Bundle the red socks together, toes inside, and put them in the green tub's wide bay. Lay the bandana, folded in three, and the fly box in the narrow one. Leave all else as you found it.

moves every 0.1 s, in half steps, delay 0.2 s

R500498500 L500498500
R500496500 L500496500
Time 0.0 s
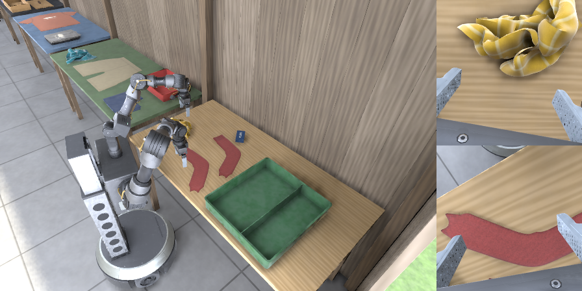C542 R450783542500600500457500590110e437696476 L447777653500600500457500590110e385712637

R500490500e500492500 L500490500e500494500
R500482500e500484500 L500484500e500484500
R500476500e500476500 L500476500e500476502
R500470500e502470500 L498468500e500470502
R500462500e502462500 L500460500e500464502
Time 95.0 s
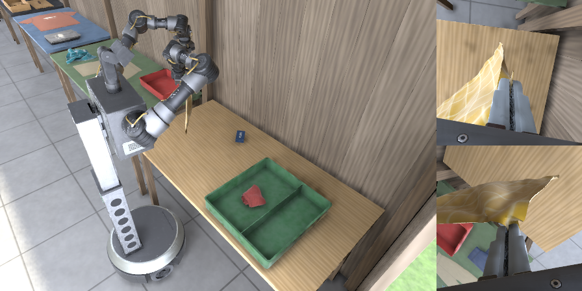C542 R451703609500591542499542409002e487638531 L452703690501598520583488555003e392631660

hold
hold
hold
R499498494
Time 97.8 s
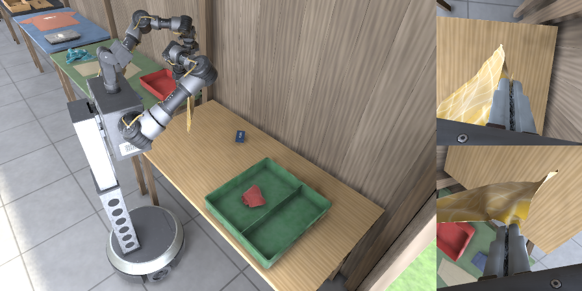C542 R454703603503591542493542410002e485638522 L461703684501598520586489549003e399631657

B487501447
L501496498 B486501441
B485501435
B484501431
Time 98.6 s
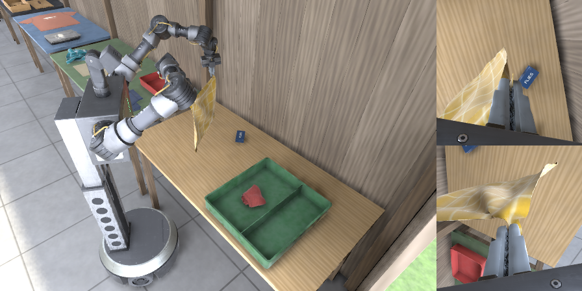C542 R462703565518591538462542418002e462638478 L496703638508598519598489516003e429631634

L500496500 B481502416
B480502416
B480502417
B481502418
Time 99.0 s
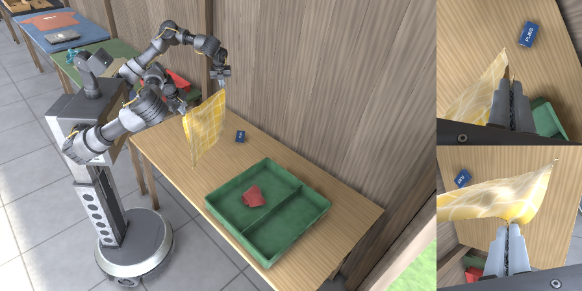C542 R459703538527591533443542429002e438638454 L510703600512598516599489492002e444631614

B481502418
B481502420
B482502424
B483502427
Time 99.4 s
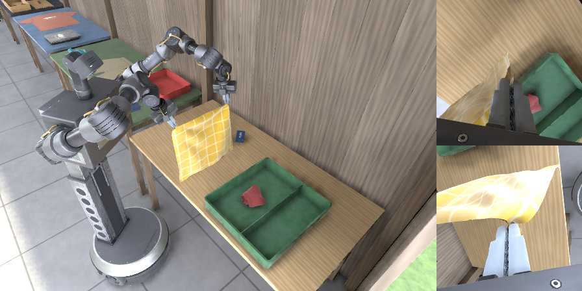C542 R449702512534591525427542446002e408638436 L514703560516598513594489468002e454631589

L499498503 B484502432
R501498502 B486502437
B487502442
B488502447
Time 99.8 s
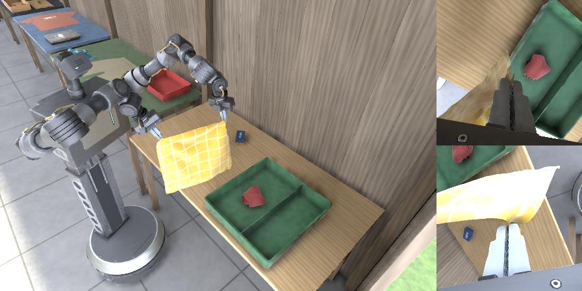C542 R434702490539591516416542465002e373638426 L509703521519598509583489446002e457631561

B489502454
B491502460
L500498503 B493501468
B494501475
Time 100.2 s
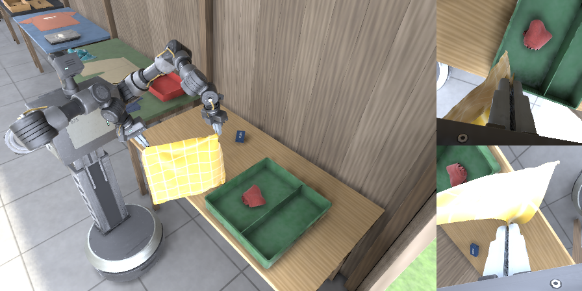C542 R423703480541591511412542477002e357638425 L501703500520598506575489435002e456631549

R503498503 L504498504 B496501480
B498501487
R503498503 L503498503 B501501494
B507501497
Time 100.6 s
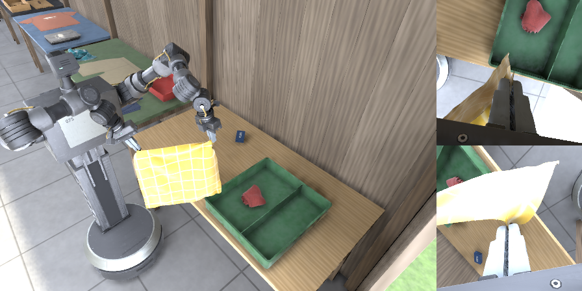C542 R416702475542591507411542484002e345638425 L496703488520598504569489429002e455631541

B518501497
B529501493
B539500489
B546500488
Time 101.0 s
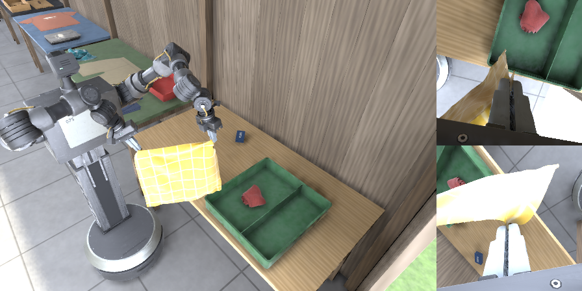C542 R419702474542590507411543483002e349638423 L498702489520598504570488430002e457631541

B554499489
B561499489
B564499491
B565498493
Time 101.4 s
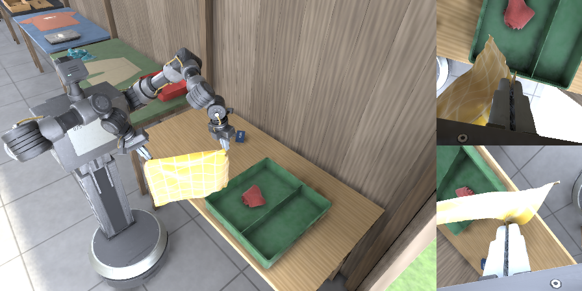C542 R433703459542591508411542484002e362638409 L512703474520598504570489429002e471631526

B566498493
B565498495
B560498497
L496496502 B555498498
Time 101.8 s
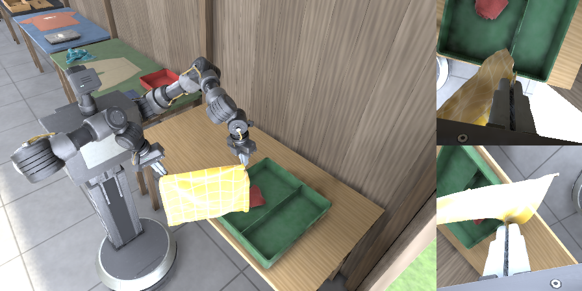C542 R454703435542591507411542485002e384638383 L533703449520598504569489428002e494631499

B548498499
B539498501
B529498502
B518499503
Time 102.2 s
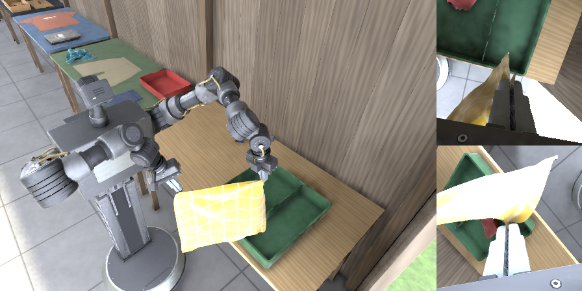C542 R468703417542591507410542486002e397638368 L548704430520598504568489428002e508631482

B509499504
B507499508
B514499516
B526499527
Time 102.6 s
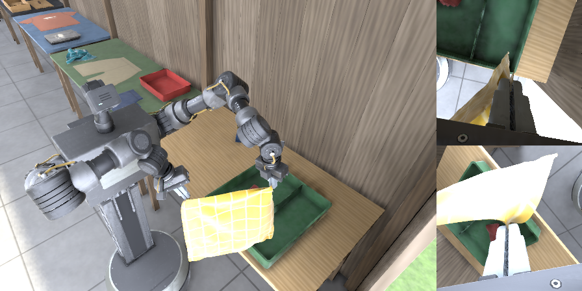C542 R473703412542591507411542485002e401638364 L553704425520598504569489428002e512631479

B537500538
L514508491 B547501549
R511502497 B555502556
L507500505 B559502561
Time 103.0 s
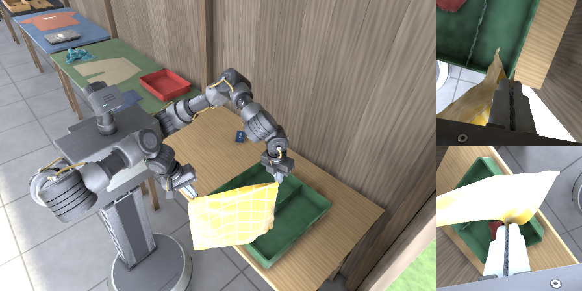C542 R486702411542590510412543478002e424638355 L564703431520598505574488434002e522631482

B563503566
B564504567
B565504567
R504500500 L503502501 B562504562
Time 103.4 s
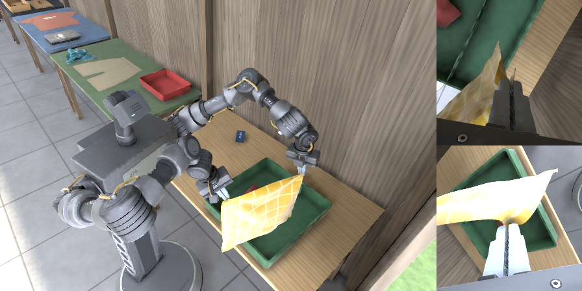C542 R512703412539591516416542465002e453638348 L586703443519598508583489446002e534631486

B558503558
B550503550
B542502543
L490490502 B532502533
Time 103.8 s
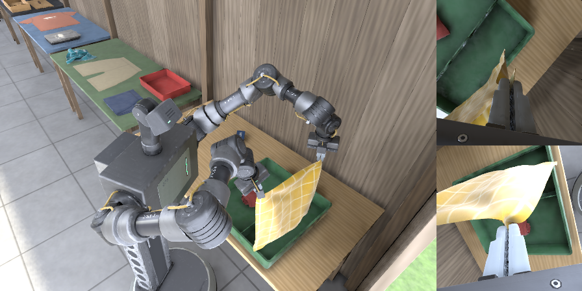C542 R545703419535591524425542449002e503638345 L611704464516598512592489463002e553631497

L493492498 B521501521
B511501510
R494496496 L494494496
L492494496
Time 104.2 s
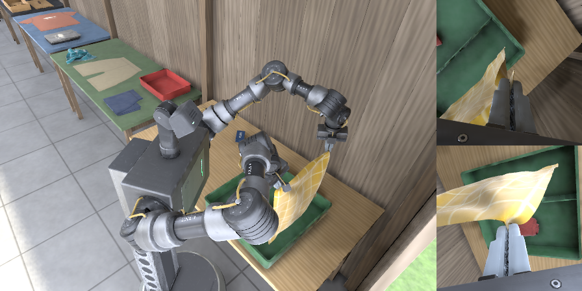C542 R557703425533591527430542443002e519638347 L620704475515598513595489471002e557631502

hold
hold
R503498501
hold
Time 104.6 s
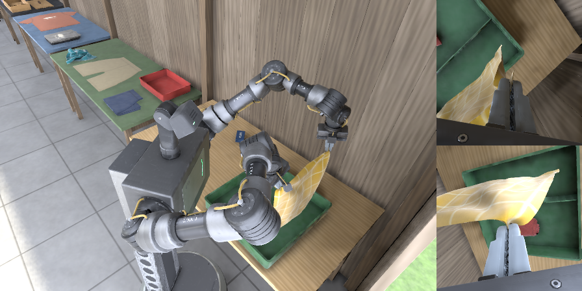C542 R557702424533591527430543443002e520638346 L619703475516598513595489472002e558631501

hold
hold
hold
hold
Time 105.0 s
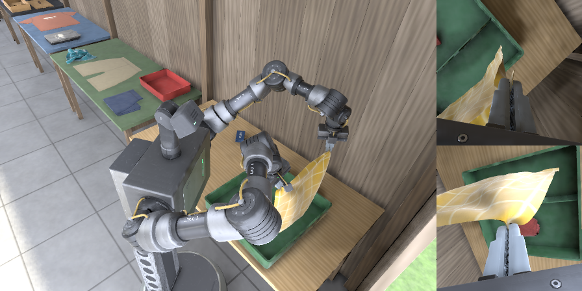C542 R557703424533591527430542443002e519638346 L620703475515598513595489472002e558631501

hold
hold
hold
hold
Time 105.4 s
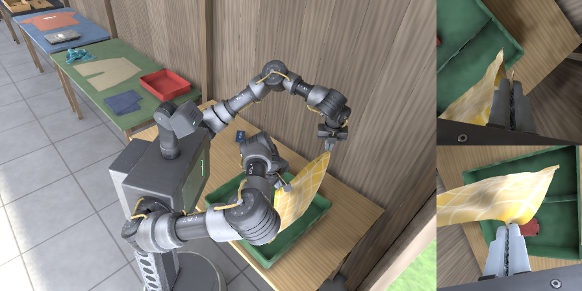C542 R557702424533591527430542443002e519638346 L619703475516598513595489472002e558631501

hold
hold
hold
hold
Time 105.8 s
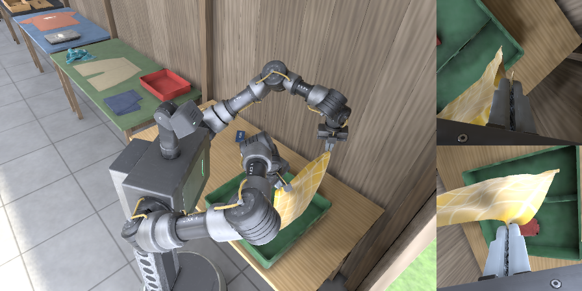C542 R557702424533591527430542443002e519638346 L619703475516598513595489472002e558631501

hold
hold
hold
R513510502 L522516485
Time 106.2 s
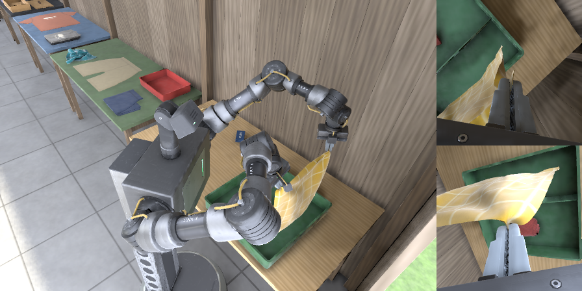C542 R557703424533591527430542443002e519638346 L619703475516598513595489472002e558631501

R528524502500498500500 L545534471499498498500
R535540491 L552550465
R534550481 L542554466
R521554479 L525556473
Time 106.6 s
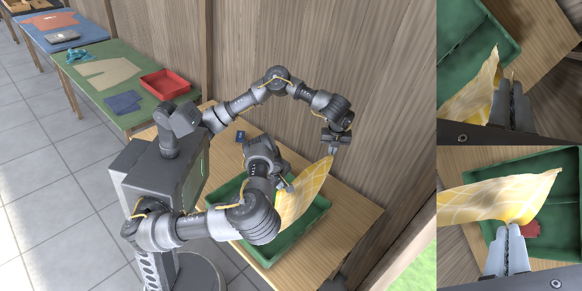C542 R560706425533591527430542442002e521639347 L624708472516598513595488472002e561634497

R508552487 L510552484
R488550508 L490550509
R474554531 L472552532498498501500
R463558548498500501500 L463556548497498503500
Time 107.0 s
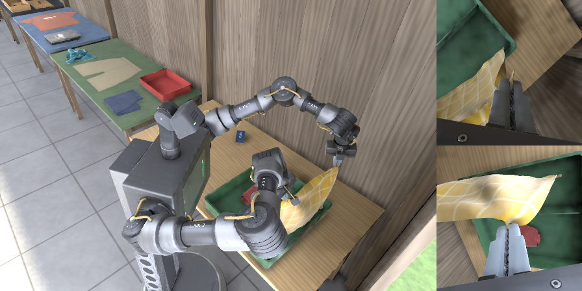C542 R564717421532591527430542442002e525647344 L629719467516598514595488472002e566642491

R459560555 L459562555495500506500e501518582
R454562554499500503500 L457564556494500508500e499522582
R452564553497500503500 L454564552492500509500e497526583
R452564553497500503500 L451562551492500509500e498542587
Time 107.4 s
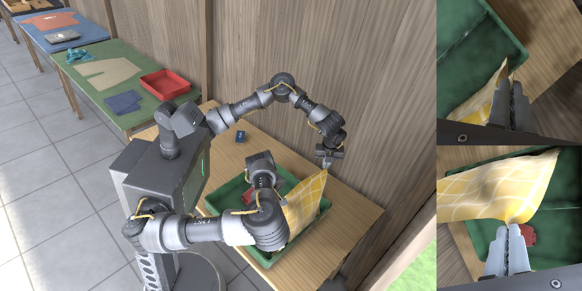C542 R557729430532591526430542442002e529653351 L622731476514598512596490473002e567646505

R452564555 L452562555492500509500e496552587
R453566557499500503500 L452566559491500511500
R459564551497500503500 L459566551492500509500
R487564512497500503500e511540528 L490564514495500506500e512554524
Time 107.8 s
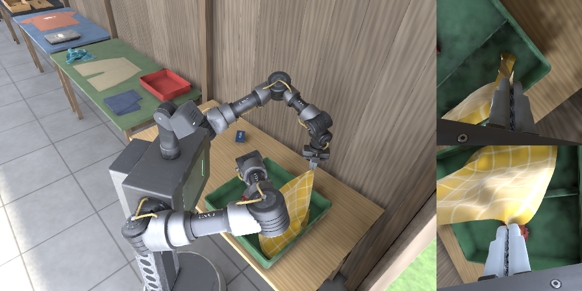C542 R546744442530592525429539441002e535661368 L612746488507600505596495473002e566656526

R522564470497500503500e512544479 L523562472e531554473
R545564442499500504500e513550448 L543562442
R548564434499500504500 L548564434
R546562439499498503500 L548562439e535562432
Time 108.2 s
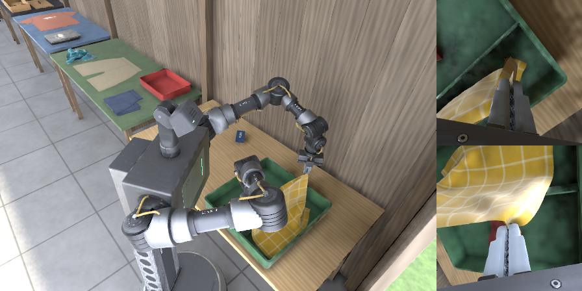C542 R547756443528593522428536440002e536668371 L612758489504600503596497474002e568664528

R544562448497498503500 L544562448
R543562451497500503500 L543562451
R544562446497502503500 L546562448
R546562441 L546562441
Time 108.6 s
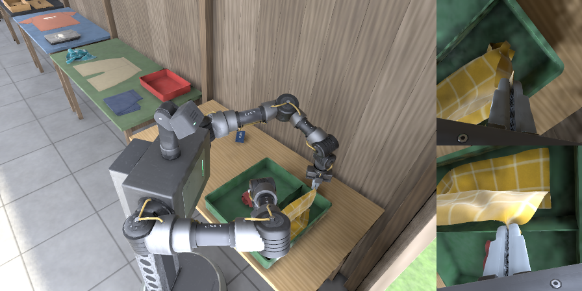C542 R556769431525594522428533440002e538678360 L621771477504600504596497473002e576675513

R542562447497500503500 L542560447
R513556481494500506500 L514554483e504554472
R480546523490500509500 L481544525
R463542548489500512500 L461538554
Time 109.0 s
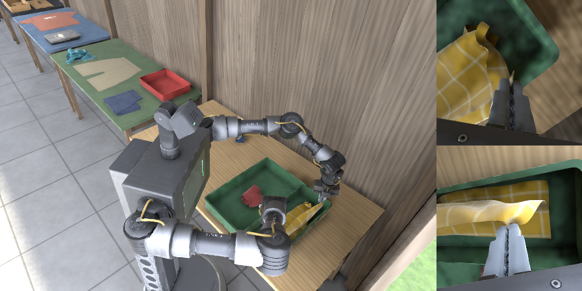C542 R565783420522596519426529439002e538690353 L629785466504600504596497473002e579690495

R461542550488500510500 L456534560
R465546543490500509500e502528566 L458536551
R469548533492500509500e499532563 L461538542
R472548530493500511500e496534562 L465540536501500502500
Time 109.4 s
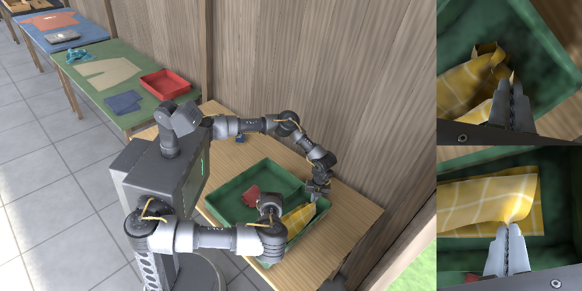C542 R558791429516598513425520437002e539695363 L622792476505600503596496473002e578692506

R472548532493500511500e493544550 L467544536
R474546531492500509500e490556547 L472546532
R479548526492500509500e486566542 L479548526
R486548515492500509500e484562535 L486548515
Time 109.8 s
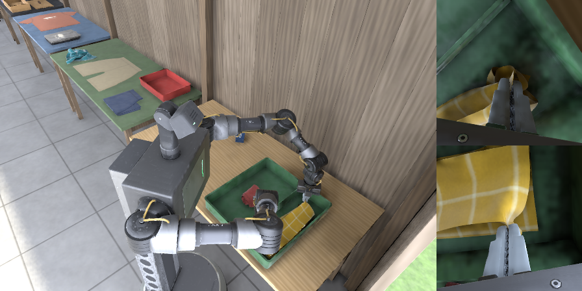C542 R552803435508599507423511437002e538705377 L615802484504600503596497473002e576698517

R493544504492500509500e485548532 L492544507
R496528501 L497528503
hold
hold
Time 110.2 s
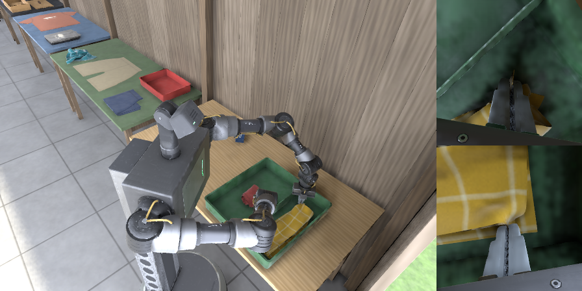C542 R550811437503600502423504436002e535715384 L613811486504600503596497473002e575703517

hold
hold
hold
R502498499
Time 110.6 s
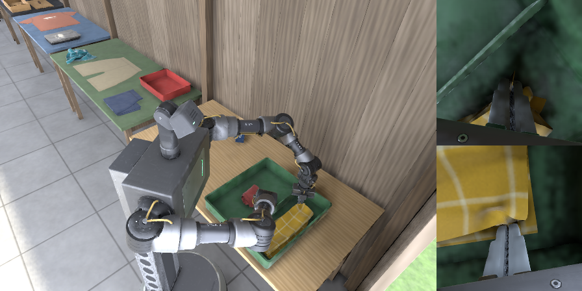C542 R550811438503600502423504436002e535715384 L613811487504600503596497473002e575703517

R503498501 L502500499
R503498501
hold
hold
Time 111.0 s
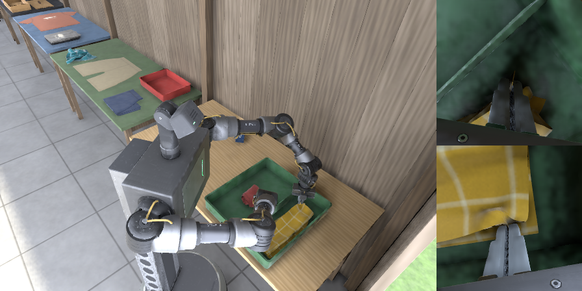C542 R550811438503600502423504436002e535715384 L613811487504600503596497473002e575703517

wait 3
R506474492505500496500 L506476494500502500500
R512452484508500491500 L512452486500504500500
R516436478511500488500 L517436480500506500500
R515434481511500488500 L514434479502508499500
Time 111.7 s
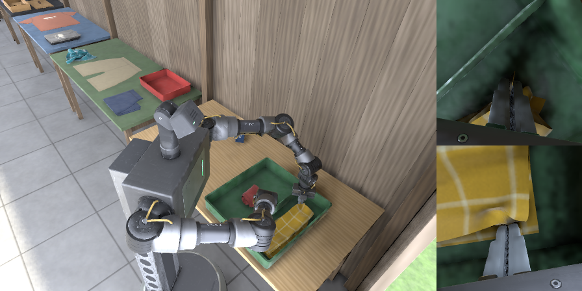C542 R551809437505600504423506436002e536712379 L614809486504600503596497473002e575701517

R515428483511500488500 L515430481502508499500
R514424483509500489500 L514426483502510499500
R512418486509500489500 L514422485502510499500e503446491
R510414486509500489500e505442456 L514418483503512497500e503440489
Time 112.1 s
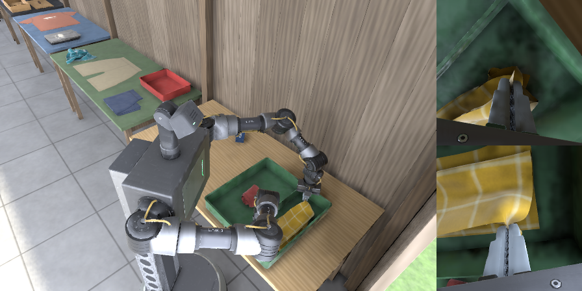C542 R554797434512599510424516437002e538706371 L617798482505600504595497468002e576695516

R508412487509498489500e502440460 L512414484505512496500
R509410489508498491500e500438466 L508412487505514496500
R505410494508500491500 L504412492506514498500
R502406499506500492500 L503410497506514498500
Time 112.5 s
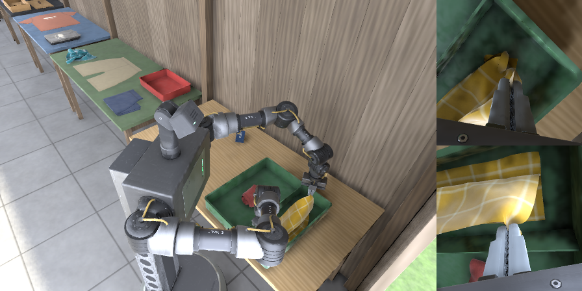C542 R556781431520596517426526438002e539695362 L620782479507600505592496461002e577684514

R495406506506500494500 L499410503503512497500
R494406506505500494500e491418492 L494410506503512497500
R490406509505500494500e487406498 L491410511505512496500
R491406511503500495500e484410503 L491410511506512498500
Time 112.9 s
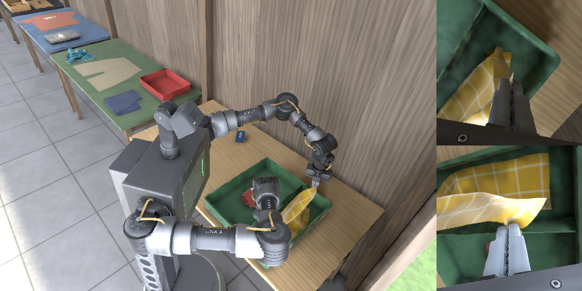C542 R557763430526594521428533440002e538683357 L620765478510599508588495452002e575673514

R492406509503500497500e482426497 L492408509506512498500e477430501
R495406506503500497500 L494410506506510498500e475426495
R498408501503500497500 L497412503504510499500e476434491
R499408498503500497500e471428488 L499412498504508499500e475438487
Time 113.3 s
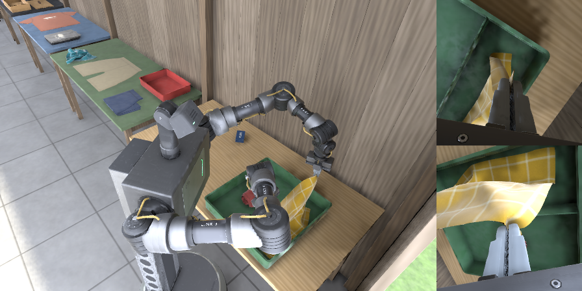C542 R555744432529593524429537441002e535666357 L619747480512599510583495445002e571661517

R503410495503500497500e464420486 L501412497504508499500e474436479
R505408494e462424487 L503410497504506499500e476440476
R504408492501500497500 L503412495502506499500e475446474
R506410492 L505414494502506499500e471442469
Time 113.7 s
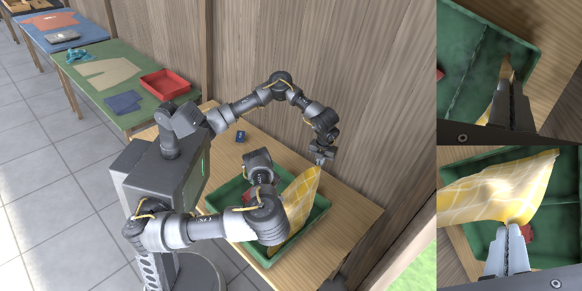C542 R555726432531592525430540441002e530652355 L619730481514598512580495440002e566648514

R506410494501500497500 L506414494504506499500e468444466
R506416494504500499500 L505418494504506499500
R503444495 L501446496502504499500
R501474497
